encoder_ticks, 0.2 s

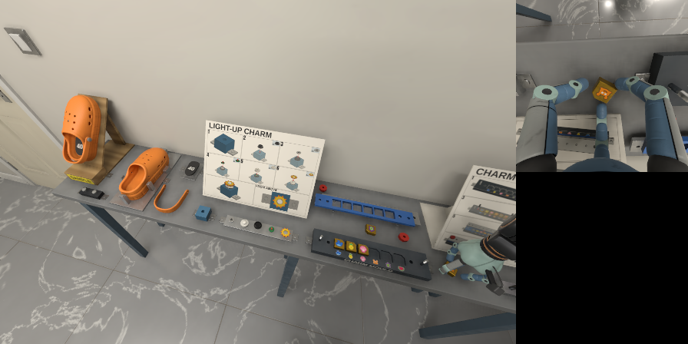R joints 35 44 97 8 34 -99, 413 -305 22, 0 0 -100, 53 85 0, 47, tips 0 -31 147, 27 15 147, -28 15 147. Torso joints 283. Base. Camera 47 230 730, 63 17 -76, 26 -97 0
2443,2547,3147,2134,2433,926,47,0,-31,147,27,15,147,-28,15,147,283,0,0,2048

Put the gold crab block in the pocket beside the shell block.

2443,2548,3147,2134,2432,925,47,0,-31,147,27,15,146,-28,15,147,283,0,0,2048
